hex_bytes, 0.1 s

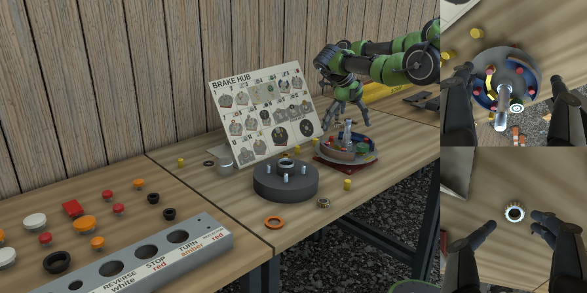R 440 559 1451, 0 100 0, 39 0 92, 57, tips 0 -38 145, 12 36 147, -12 36 146. L 402 513 1226, 2 100 0, 100 -2 3, 126, tips 0 74 146, 12 -73 147, -12 -73 147. Base. Camera 618, -2 43 90, 100 5 0

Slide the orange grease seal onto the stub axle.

8008008008008008008B48008008008008008008008008007FB7FE7D18058208010008007DB8008008257FF80081E803800800800
